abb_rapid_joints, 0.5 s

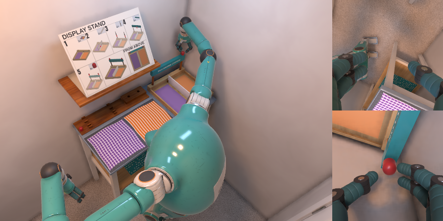R joints 25 99 -10 49 85 -93 -35, 303 -794 231, -2 -19 -98, 100 -2 -1, 28, tips 0 -23 145, 12 22 146, -12 22 147. L joints 76 92 -68 117 -76 84 41, 362 343 148, -14 -6 -99, 99 -1 -14, 60, tips 0 39 146, 12 -38 146, -12 -38 146. Torso joints 472. Base. Camera -100 565 1270, 21 -60 -77, -90 -42 8
T_ROB_R: MoveAbsJ [25.1,98.8,-9.6,48.9,85.0,-92.8,-34.9], vmax, fine, tool0;
T_ROB_R: g_MoveTo 27.5;
T_ROB_R: Set_thumb [0.0,-22.6,144.9];
T_ROB_R: Set_index [11.5,21.5,146.4];
T_ROB_R: Set_middle [-11.5,22.5,146.7];
T_ROB_L: MoveAbsJ [76.3,92.2,-68.0,116.8,-76.0,83.5,41.1], vmax, fine, tool0;
T_ROB_L: g_MoveTo 60.0;
T_ROB_L: Set_thumb [0.0,39.1,145.6];
T_ROB_L: Set_index [11.5,-38.0,146.4];
T_ROB_L: Set_middle [-11.5,-38.0,146.4];
Set_torso [471.7];
Set_base [0.0,0.0,0.0];

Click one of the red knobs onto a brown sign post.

T_ROB_R: MoveAbsJ [37.9,95.3,-14.1,41.2,78.6,-98.1,-35.3], vmax, fine, tool0;
T_ROB_R: g_MoveTo 27.6;
T_ROB_R: Set_thumb [0.0,-22.1,144.9];
T_ROB_R: Set_index [11.5,21.7,146.3];
T_ROB_R: Set_middle [-11.5,22.4,146.8];
T_ROB_L: g_MoveTo 60.6;
T_ROB_L: Set_thumb [0.0,39.4,145.6];
T_ROB_L: Set_index [11.5,-38.4,146.5];
T_ROB_L: Set_middle [-11.5,-38.4,146.5];
Set_base [0.0,-0.1,0.0];
